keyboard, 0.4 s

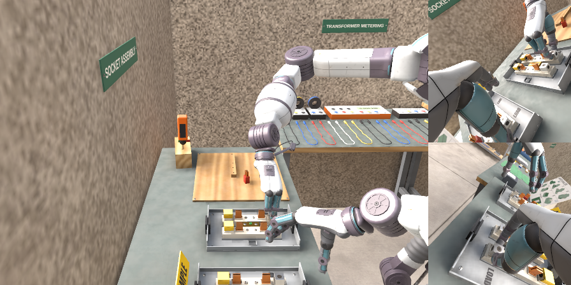R 178 689 968, 0 100 -3, -3 -3 -100, 6, tips 22 39 153, 25 75 155, 9 55 80. L 203 622 708, -31 95 6, 80 30 -52, 119, tips 21 14 152, 30 -130 154, 6 -130 154. Base. Camera 1592, -1 41 91, 100 1 0

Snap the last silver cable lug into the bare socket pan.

R> a1 f5 x6 thumb 1 9 -5 index 2 -8 -6 middle 0 0 -2
